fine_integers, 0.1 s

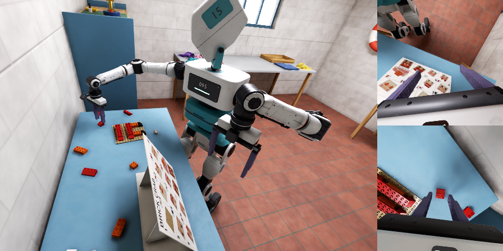R 470 -541 807, 0 0 -100, 14 -99 0, 52. L 420 339 1070, 0 0 -100, 0 100 0, 128. Base. Camera 884 490 1533, -66 -48 -58, -66 74 12
46966,-54099,80657,31325,2173,52,5155,42012,33924,107033,-14,31390,-9,12800,0,0,0

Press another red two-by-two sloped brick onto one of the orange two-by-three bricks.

46995,-54065,80411,31325,2167,51,5155,42008,33930,107033,-16,31390,-9,12800,-30,-7,3
